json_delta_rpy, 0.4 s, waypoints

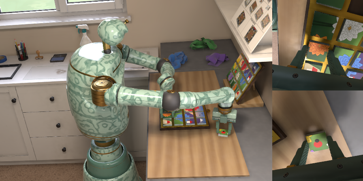R 647 -191 28, 0 -1 -100, 96 -29 0, 46. L 371 -44 37, -1 -1 -100, 100 0 -1, 49. Base. Camera 351 -1604 1099, -8 86 -50, 100 4 -8

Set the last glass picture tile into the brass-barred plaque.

{"right": {"position": {"x": -10.4, "y": 9.6, "z": 30.0}, "grip": 0.40}, "left": {"position": {"x": -0.4, "y": 10.0, "z": 30.0}, "rotation": {"roll": 0.0, "pitch": -0.1, "yaw": 0.0}, "grip": 0.81}, "base": {"forward": 0.3, "left": -0.1, "turn_left": 0.0}}
